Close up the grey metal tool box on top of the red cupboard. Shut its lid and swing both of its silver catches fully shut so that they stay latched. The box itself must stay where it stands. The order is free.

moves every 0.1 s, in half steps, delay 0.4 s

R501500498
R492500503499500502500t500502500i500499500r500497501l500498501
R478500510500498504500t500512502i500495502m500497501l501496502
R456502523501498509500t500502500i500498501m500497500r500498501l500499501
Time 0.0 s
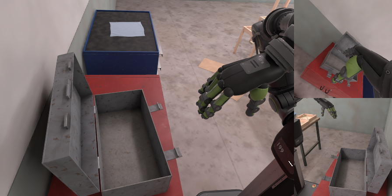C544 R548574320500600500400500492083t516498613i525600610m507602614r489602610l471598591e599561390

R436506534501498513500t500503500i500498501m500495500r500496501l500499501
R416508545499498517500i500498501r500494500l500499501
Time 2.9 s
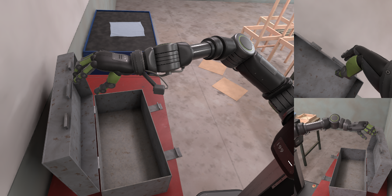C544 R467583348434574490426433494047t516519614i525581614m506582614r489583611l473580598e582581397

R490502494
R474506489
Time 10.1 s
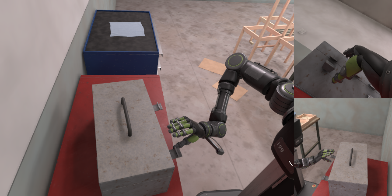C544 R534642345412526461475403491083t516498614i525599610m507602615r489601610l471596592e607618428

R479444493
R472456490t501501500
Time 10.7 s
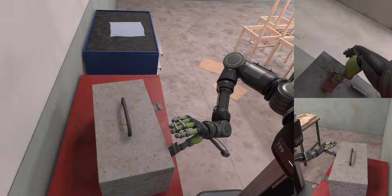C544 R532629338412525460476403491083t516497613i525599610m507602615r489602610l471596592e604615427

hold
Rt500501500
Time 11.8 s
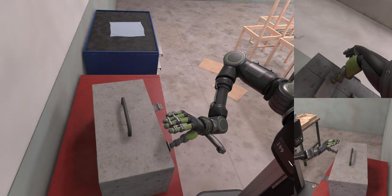C544 R528625340412525460477403491083t516498614i525599610m507602615r489602610l471597591e605614428

R499544601500502500500t500499500
R492544603
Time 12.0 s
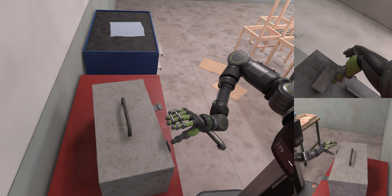C544 R531628347411525461477403491083t516499614i525599610m507602615r489602610l471597591e613615431

R483542601500502500500
R477536601499502502500
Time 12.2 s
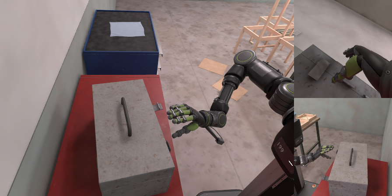C544 R532632356411524461478403491083t516499614i525599610m507602615r489602610l471597591e622615432

R470530598
R464516585499502502500
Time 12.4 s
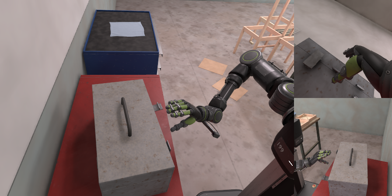C544 R532636364411524461477403492083t516498614i525599610m507602615r489602610l471597591e625615433

R462500571
R468480550
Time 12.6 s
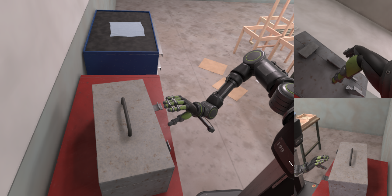C544 R530640374411524462478403492083t516498614i525599610m507602615r489602610l471597591e629615433

R479464528
R489450511
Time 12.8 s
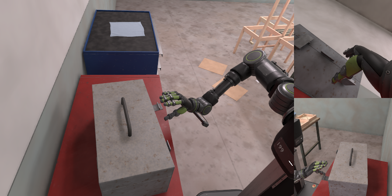C544 R526643386410523462478403492083t516498614i525599610m507602615r489602610l471597591e629615433

R491444501
R486442496
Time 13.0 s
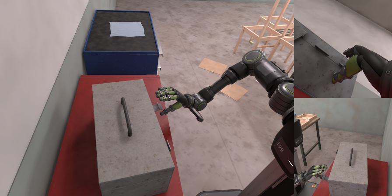C544 R523642391410523462479403492083t516498614i525599610m507602615r489602610l471597591e628615433

R479448493t500501500
R473454491
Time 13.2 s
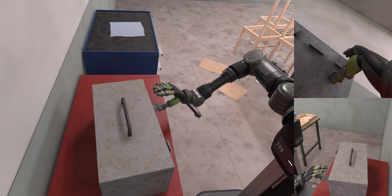C544 R522637393410523462478403492083t516497614i525599610m507602615r489602610l471597591e630615433

R470466489t500502500
R473476491
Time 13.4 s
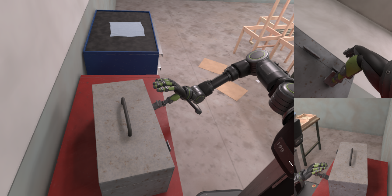C544 R521633393410523462478403492083t516497613i525599610m507602615r489602610l471597591e631615433

R478484491
R485490494
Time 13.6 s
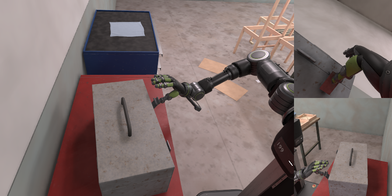C544 R518627392410523463478403492083t516497613i525599610m507602615r489602610l471597591e631614433

hold
hold
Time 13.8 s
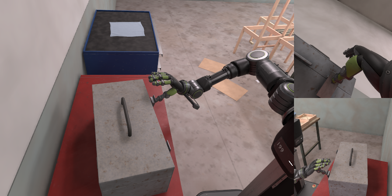C544 R515625391410523462478403492083t516498613i525599610m507602615r489602610l471597591e629614433

Rt500501500
hold
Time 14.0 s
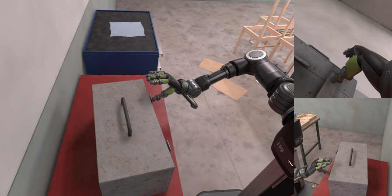C544 R513624391410523462478403492083t516498613i525599610m507602615r489602610l471597591e628614433

hold
hold
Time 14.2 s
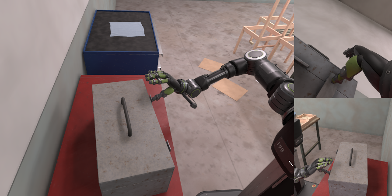C544 R513624391410523463478403492083t516497613i525599610m507602615r489602610l471597591e628614433

R513498505
R528492516
R548480531e561494500
R560466538
R564454540
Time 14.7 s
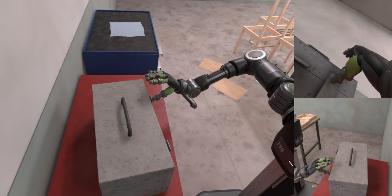C544 R513624391410523463478403492083t516497613i525599610m507602615r489602610l471597591e628614433

R558448537
R544454529
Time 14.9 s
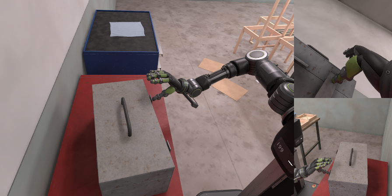C544 R516623393410523463478403492083t516498613i525599610m507602615r489602610l471597591e634614433

R529466519500500500500
R514482508
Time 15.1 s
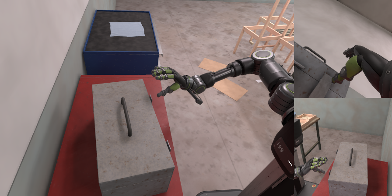C544 R521621396410523463478403492083t516498613i525599610m507602615r489602610l471597591e638614433

hold
hold
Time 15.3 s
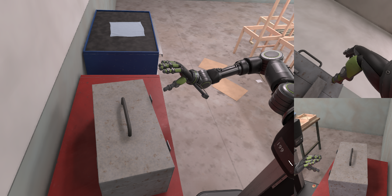C544 R527616400410523463478403492083t516498613i525599610m507602615r489602610l471597591e645613431

R499498497
hold
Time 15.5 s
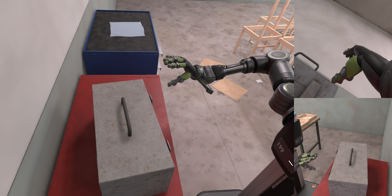C544 R530612403410523463478403492083t516498613i525599610m507602615r489602610l471597591e650612430

hold
hold
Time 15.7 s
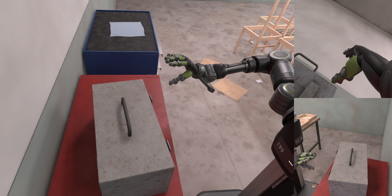C544 R531611403410523463478403492083t516498613i525599610m507602615r489602610l471597591e651612430

hold
hold
